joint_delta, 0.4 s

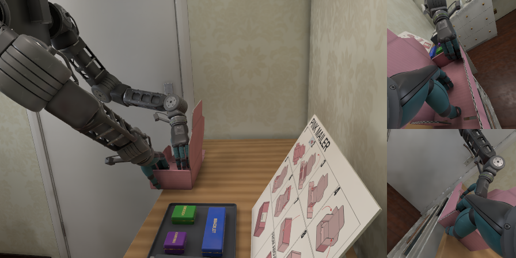R joints 63 42 -116 101 24 -10 19, 402 -63 841, 22 9 -97, 14 98 13, 7, tips 15 35 124, 21 57 125, 4 57 125, -13 57 122. L joints 20 26 -41 84 63 -61 -62, 466 88 841, 4 -1 -100, -10 99 -1, 53, tips 15 -13 124, 21 -82 126, 4 -81 125, -12 -82 122. Torso joints 658. Base. Camera 535 -976 1283, -1 96 -28, 100 -1 -7

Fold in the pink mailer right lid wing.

R500500501500500500500493t500503499i500499500m500500500r501499500 L499500500501499502500486t501493499i500505499m500502500r500502500 B500500500
